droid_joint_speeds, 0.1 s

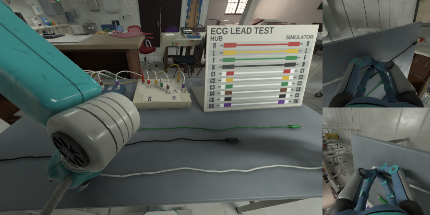R joints 67 77 -122 129 37 -81 35, 254 -496 880, 7 -61 -79, 62 65 -44, 1, tips 0 -2 120, 12 0 122, 0 13 121, -6 0 123. L joints 78 19 -111 114 74 -96 64, 258 192 878, 8 61 -79, -61 65 44, 2, tips 0 2 121, 12 0 121, 0 -13 121, -6 0 122. Torso joints 547. Base. Head -2 41. Camera 161 -4 1148, 75 -3 -66, -4 -100 0

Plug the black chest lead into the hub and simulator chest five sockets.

[0.36, 0.23, 0.15, 0.26, 0.36, -0.19, -0.28, 1.00, 0.000, -0.034, 0.046, 0.043, 0.000, 0.069, 0.000, 0.045, 0.065, -0.039, 0.000, 0.074, 0.29, 0.14, 0.30, 0.16, 0.34, -0.16, -0.11, 1.00, 0.000, 0.036, 0.046, 0.043, 0.000, 0.064, 0.000, -0.041, 0.060, -0.042, 0.000, 0.066, 0.001, 0.000, 0.000, 0.00, 0.00, 0.00]
